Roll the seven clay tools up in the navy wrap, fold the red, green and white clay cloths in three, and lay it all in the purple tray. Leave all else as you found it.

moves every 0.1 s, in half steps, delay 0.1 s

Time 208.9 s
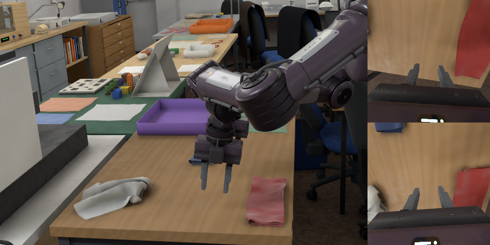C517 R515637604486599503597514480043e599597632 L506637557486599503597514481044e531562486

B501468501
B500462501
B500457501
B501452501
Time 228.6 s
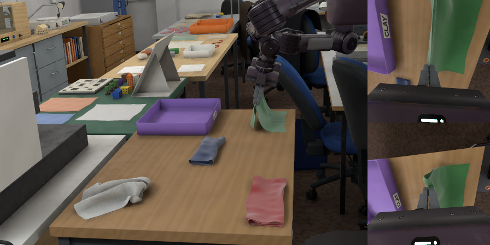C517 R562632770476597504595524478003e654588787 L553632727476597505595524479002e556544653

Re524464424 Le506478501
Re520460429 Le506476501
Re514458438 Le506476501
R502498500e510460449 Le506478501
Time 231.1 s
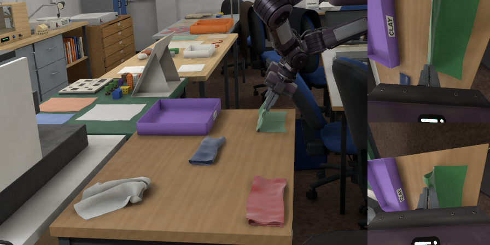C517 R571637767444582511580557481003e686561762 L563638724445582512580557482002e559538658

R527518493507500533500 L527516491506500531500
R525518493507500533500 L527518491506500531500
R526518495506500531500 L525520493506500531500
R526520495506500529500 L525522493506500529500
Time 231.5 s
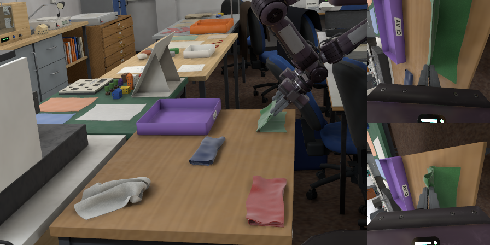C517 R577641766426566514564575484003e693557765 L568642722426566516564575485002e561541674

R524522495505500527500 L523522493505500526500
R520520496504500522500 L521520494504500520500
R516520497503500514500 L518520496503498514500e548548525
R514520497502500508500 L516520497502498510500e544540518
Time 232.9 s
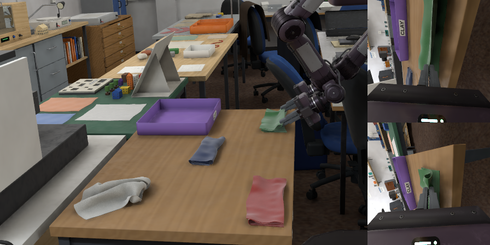C517 R583649765415550516549586488003e692558766 L575650721415550518549587488002e576556686

R502500500
R502500500500500502504 L504500499500500502504
R504502499 L506500499
R505502497500502502505 L507502496500500502506
R504502497501502504500
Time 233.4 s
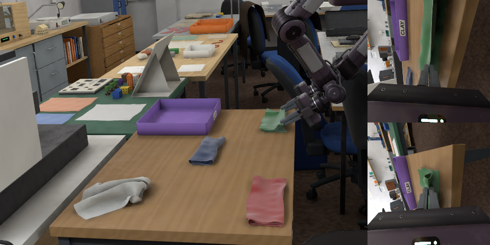C517 R583650765415549517548587488003e692558765 L575650721415549518548587488006e577556686

R504502497500500502504 L504500499500500502503
L504500499
R504498499500500500503 L504498499500500500503
R508498498 L508498498
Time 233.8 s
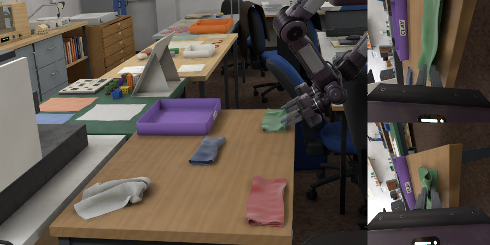C517 R584650764414548517547587488012e691558765 L576650720415549518547587488012e578557686

R512496498 L510496498
R517492495 L517492495
R523488493 L525490493
R527482493 L529484492
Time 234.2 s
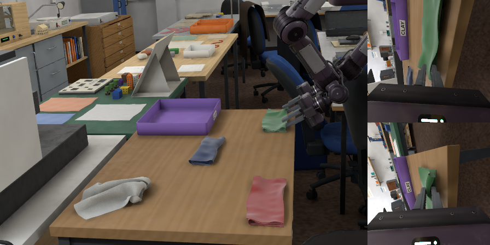C517 R586649764414548517547587487012e694556765 L578649720415549518548587488012e578558684

R527474495500500498500 L527474491500500498500
R518460496498500492500 L518460488498500492500e485498454
R505448497497500486504 L503448485498500488505
R490442502497500484500e524474509 L484442481497500484500
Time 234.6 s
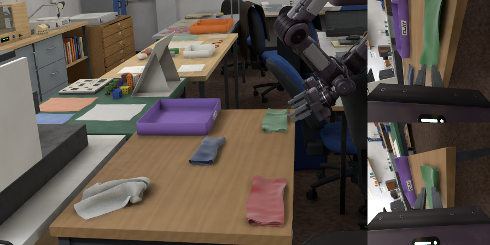C517 R591644763416551517549586487012e699551765 L583644718416552518550586488012e577558678

R475440509496500482507 L465440478496500482507
R458444516496500480500 L448444476496500482500
R447450523496500480505 L435450472496500480505
R444458525496500482500 L431458473496500480500
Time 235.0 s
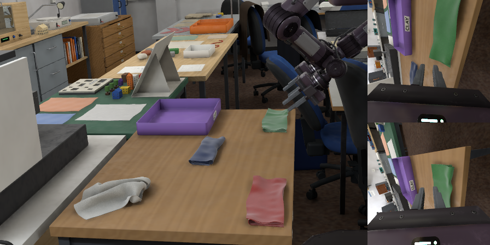C517 R584630766425564515562577484024e701549766 L574630713425564516563577485023e562543663

R448464525496500482500 L434464476496500482500
R453466522497500484505 L440468477497498484506
R461470520497500486500 L448472476495498487500e462370536
R465474517498500488500 L456476476496498489500e476400462
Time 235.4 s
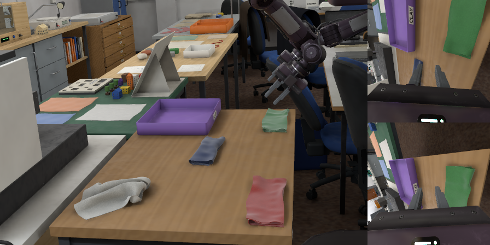C517 R572622771434574513572568483029e694556764 L560622707434574515572567484030e550515671

R466474513498500488506 L459476478496500489505e491430396
R454468517497500484500e437544500 L444468472497500484500e506428378
R442462524496500480505 L429460469498500480505e517422391
R436456529496500478500 L421456471498502480500e531438388
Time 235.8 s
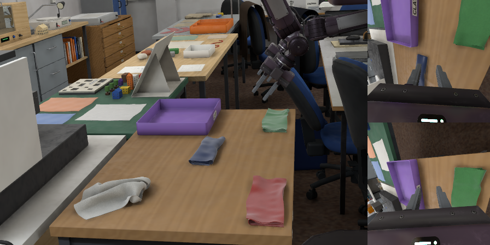C517 R563616775442581511579559481040e680566764 L548616701443581512579559482039e551500648

R436456529496500478504 L421456473496502480504e540466392
R446462525496500482500 L432460475496500482500e540490413
R458470523497500484500 L447468478497500484500e534506436
R475478517498500490500 L464478485498500490500e521512461
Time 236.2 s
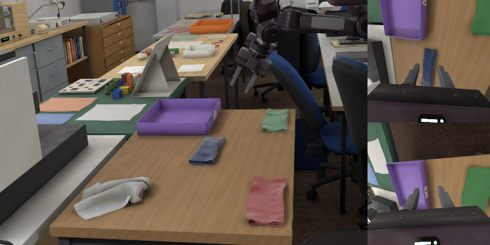C517 R549607780455589509586546480044e656575779 L532607695455589510587546480044e559496628

R488486511499500494500 L482488491499500494500e507508484
L497494496e501504496
Le500502500
hold
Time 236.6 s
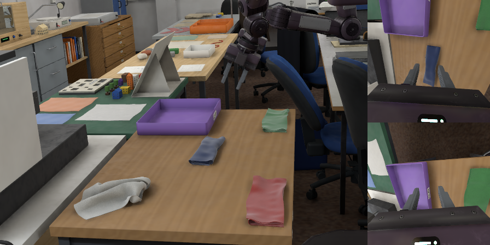C517 R546604782458591508588542480044e652575783 L528605693459591510589542480044e561497625

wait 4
R502498502
hold
hold
hold
B500502500
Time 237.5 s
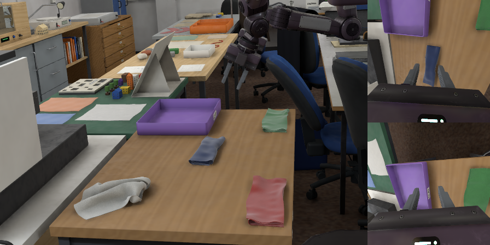C517 R546604782458591508588542480044e652575782 L528605693459591510588542480044e561497625

B502507501
B503513501
B504519502
B505525502
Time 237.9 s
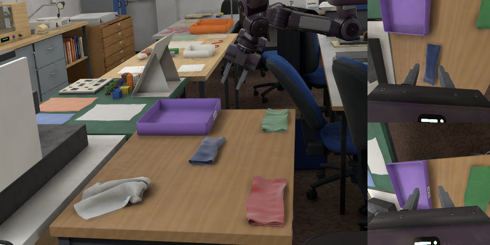C517 R544605779458591508588542480044e649575777 L527604690459591509588542480044e559497620

B507531503
B508535503
B509540504
B509544504
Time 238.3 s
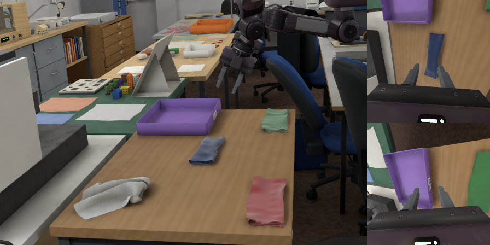C517 R539604766458591507588542480044e644575767 L522605677459591509589542481044e555497609

B510548504
B511552505
B512555505
B513557505
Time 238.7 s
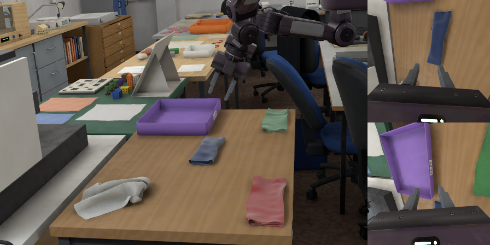C517 R529605742458591507589542482044e633575741 L513605653459591508589542482044e546497582

B513559506
B513561506
L502498500 B513562506
B513562506
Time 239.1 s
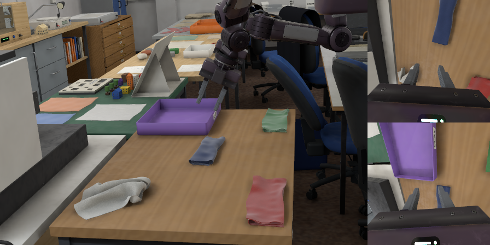C517 R517605714458591506589542483044e621575716 L503605625459591508589542484044e538497555

B513562506
B513561505
B513560505
B513558505
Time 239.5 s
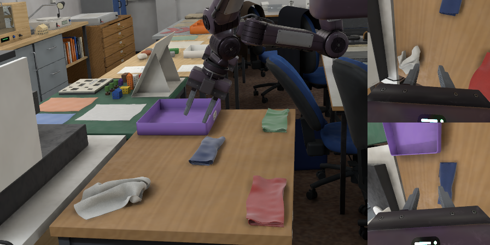C517 R506604686458591506589542485044e611575690 L494605596458591507589542485044e530497527

B512555505
B511552505
B511549505
B510545504
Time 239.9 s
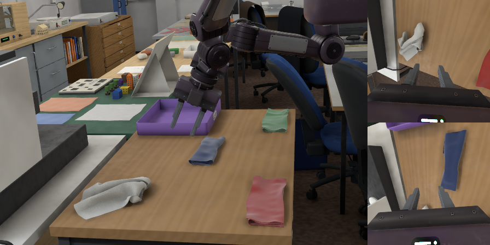C517 R497604661458591505590542486044e602575667 L486605571458591507590542487044e523497503

B509541504
B508537504
B507531503
B505526502
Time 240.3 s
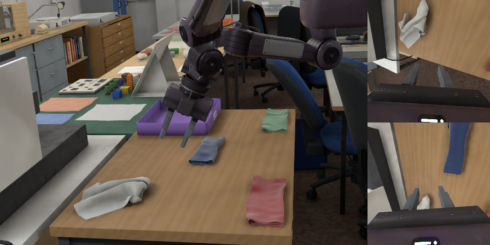C517 R490604642458591504590542487044e595575651 L480605552458591506590542488044e519497486

B504520502
B503515501
B502509501
hold
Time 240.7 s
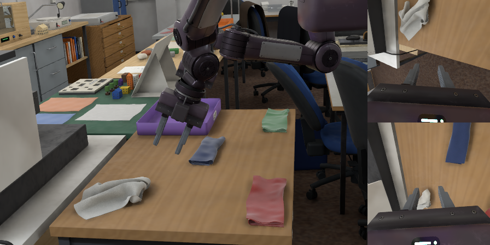C517 R488604634458591504590542488044e593575644 L478605544458591506590542488044e517497479

hold
hold
hold
hold
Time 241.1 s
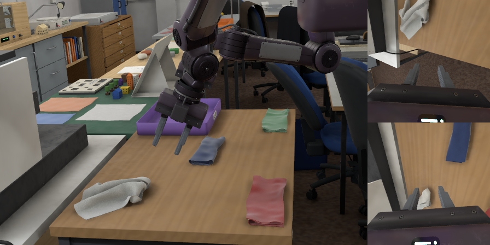C517 R488605634458591504590542488044e593575644 L478605544458591506590542488044e517497479

hold
R502504500e496504496 L502504500
R502514502e496516496 L502514502e498516502
R502528502e496532498 L502528504e498530502
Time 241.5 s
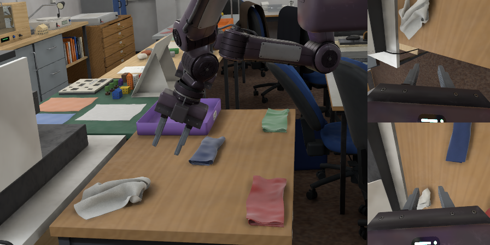C517 R488605634458591504590542488044e593576644 L478606544458591506590542488044e517498479

R502542502e499540494 L502540502e498542502
R502552502e504542481 L502550502e496548504
R502550502e502542482 L502548500e496546504
R504540500e497542494 L502540500e498542502
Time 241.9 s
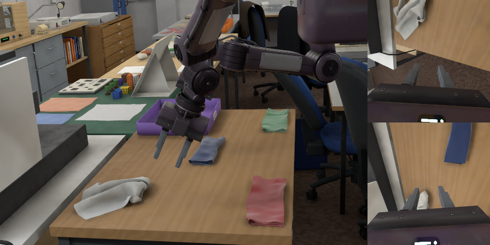C517 R488616634458591504590542488044e594585641 L478616544458591506590542488044e517508479

R504538500e496542500 L502538502e500542500
R502540502e496542498 L502538502e498542502
R502540502e496542500 L502538502e498540502
R502538502e496540500 L502538502e498540502
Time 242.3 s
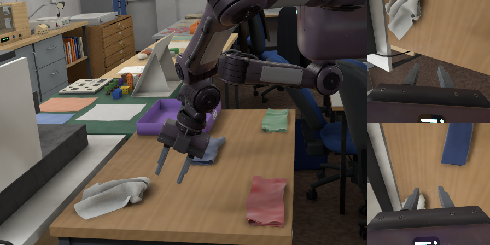C517 R488625634458591504590542488044e594595641 L478625544458591506590542488044e517517479

R502536502e494540501 L502536502e500540500
R502528500e489540513 L502528500e502534498
R502514500e490528517 L502514500e502520500
Re493510507
